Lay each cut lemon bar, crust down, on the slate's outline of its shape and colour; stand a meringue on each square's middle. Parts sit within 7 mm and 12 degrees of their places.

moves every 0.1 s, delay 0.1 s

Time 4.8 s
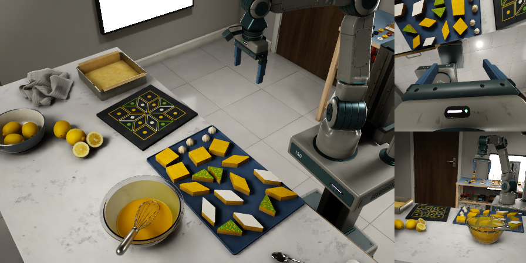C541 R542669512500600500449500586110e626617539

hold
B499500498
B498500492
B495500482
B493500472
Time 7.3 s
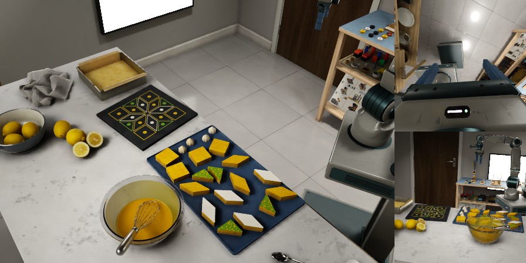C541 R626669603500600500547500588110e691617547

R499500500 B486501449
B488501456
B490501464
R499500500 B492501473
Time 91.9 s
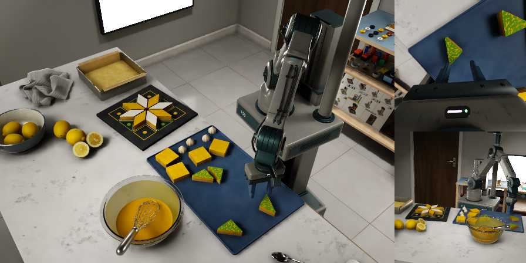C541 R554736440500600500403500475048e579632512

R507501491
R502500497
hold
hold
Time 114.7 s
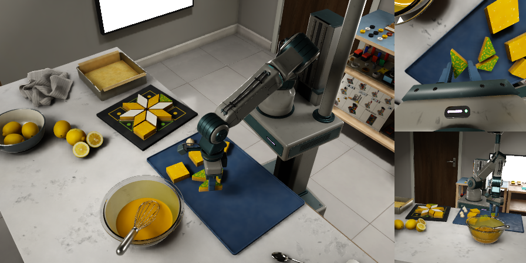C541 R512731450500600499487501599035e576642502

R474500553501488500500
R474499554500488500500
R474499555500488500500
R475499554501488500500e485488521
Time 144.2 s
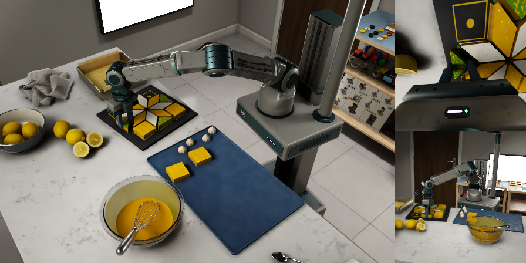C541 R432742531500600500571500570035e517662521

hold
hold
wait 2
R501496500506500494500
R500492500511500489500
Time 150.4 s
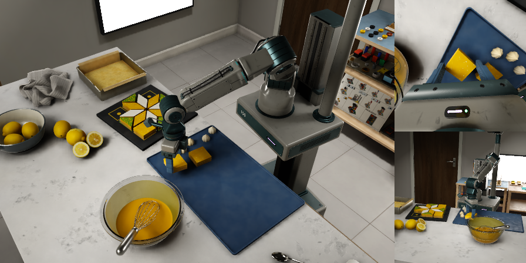C541 R482734475500600500528500596075e560646502

R466491543500495500500e476497513
R465494545500495500500e473499514
R465496545500495500500e471500515
R464498546500495500500e470503515
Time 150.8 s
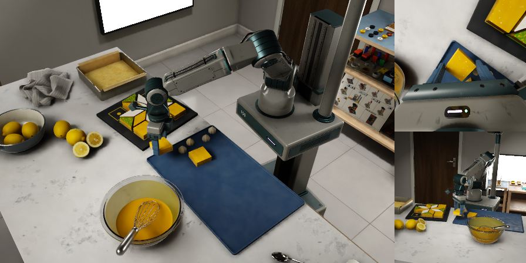C541 R468731492500600500522500598075e551644508

R464498546500495500500e469504516
R464499546500495500500e469506517
R465499546500495500500
R465499545500495500500
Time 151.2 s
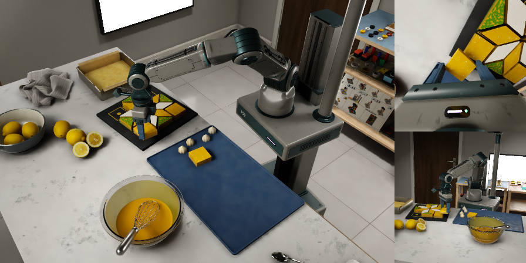C541 R453730511500600500515500599075e538646514

R464500545500495500500
R464501545501495501500
R465504545501495501500e467516522
R465505545500495500500e467520524
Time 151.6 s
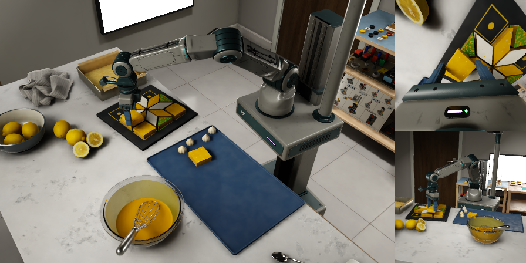C541 R438731530500600500507500600075e524650523

R466506544500495500500e466522526
R468506541500496500500e470521527
R476504530500497501500e477516522
R484502520500498501500e486511515
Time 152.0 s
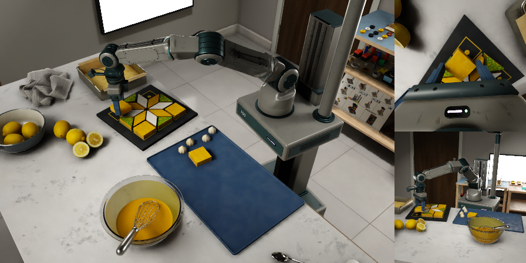C541 R424733547500600500501500600075e511659534

R493500509
hold
R500500500500500500500
hold
R500502500
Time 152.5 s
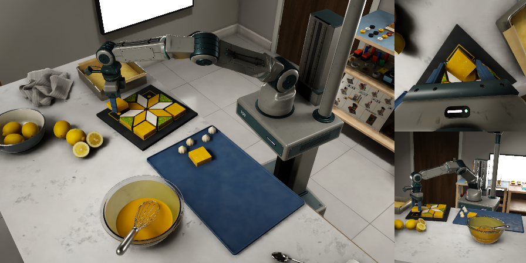C541 R421734551500600500499500600075e507662538

R500511500
R500521500
R500521500
R500513501
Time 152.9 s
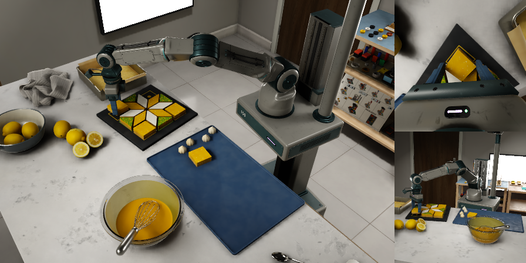C541 R421738551500600500499500600075e506663538

hold
R500501500500500500512
hold
hold
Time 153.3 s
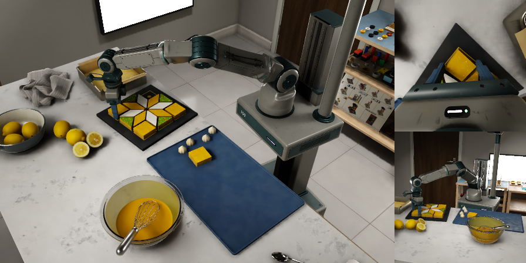C541 R421742551500600500499500600075e506664537

hold
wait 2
R501491500
R502482499
R507479496
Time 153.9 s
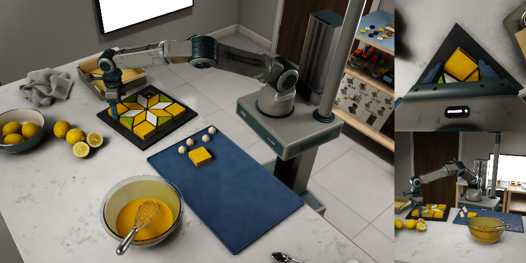C541 R421741551500600500499500600087e506664538

R514484490500501500500
R526490481500503500500
R537493472500504500505e532474474
R545496467500504500500e538473472
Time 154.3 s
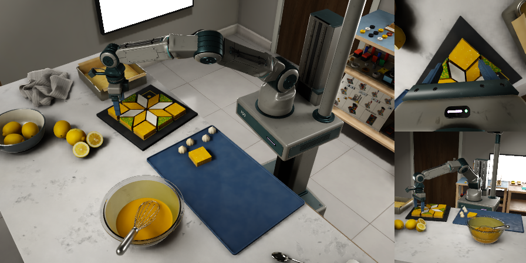C541 R426734547500600500501500600087e512657534

R547497466500504500500e540474475
R547498466500504499500e540476479
R547498466500504499500e540478481
R547500466500504499500
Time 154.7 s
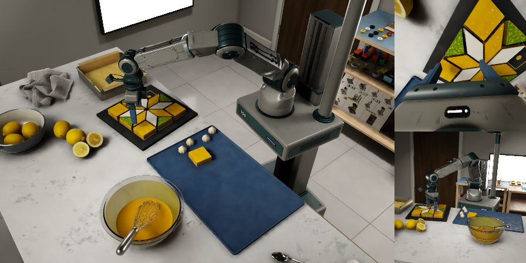C541 R446733533500600500507500600092e529646524

R547500466500505500500
R547499466500505500500
R547499465500504500500
R546501466500504499500e539489491
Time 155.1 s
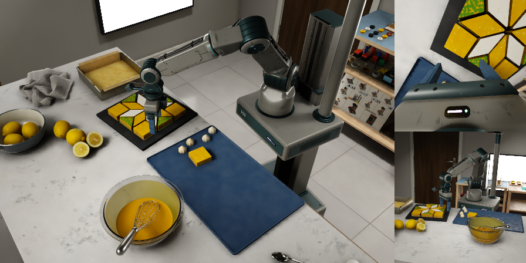C541 R465733519500600500514500599092e546638518

R546503466500504499500
R547505465500505500500
R547506466500505500500
R545508467500504500500
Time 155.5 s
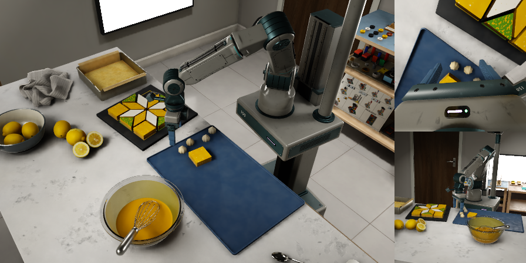C541 R485734505500600500520500598092e562633516

R541508469500503499500e529498494
R532506476500503499500e523500494
R521504485e515500497
R509502493499501500500e507500500
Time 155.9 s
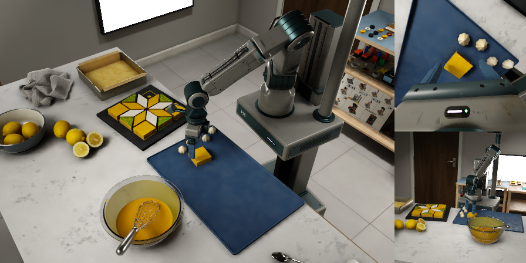C541 R502737493500600501525500597092e574632514

R503500498e502500500
hold
hold
R499511500
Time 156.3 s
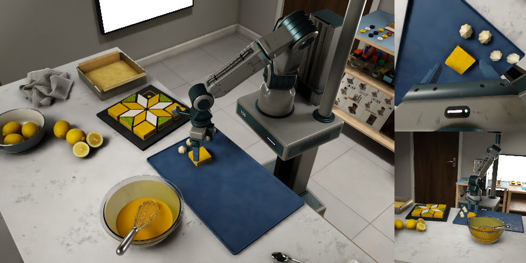C541 R504737491500600500526500597092e576632513

R499520499
R499519500
R500511500
R500504501
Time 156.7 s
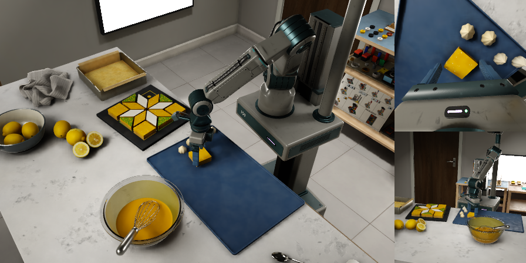C541 R504743491500600500526500597092e574634511

hold
hold
R500500500500501500480
hold
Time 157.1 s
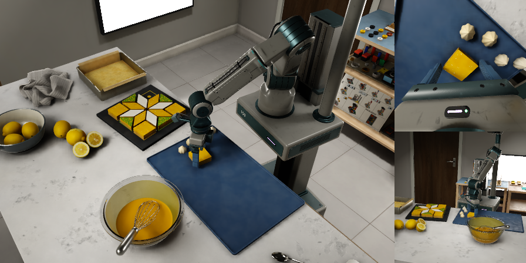C541 R504744491500600500526500597092e573634510

hold
hold
hold
hold
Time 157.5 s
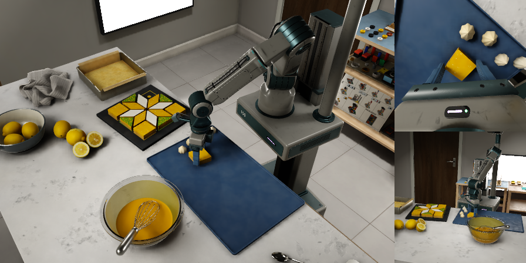C541 R504744491500600500527500596075e573635510

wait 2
R500487500
R499474501
R496470506500502500500
R492477514500505500500
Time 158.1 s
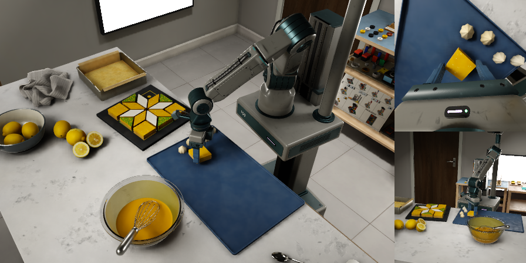C541 R504739491500600500527500596075e575632513

R484484526500511500500
R478489537500515500500
R474494544500518500500e485500503
R473496546500518500500e483503501
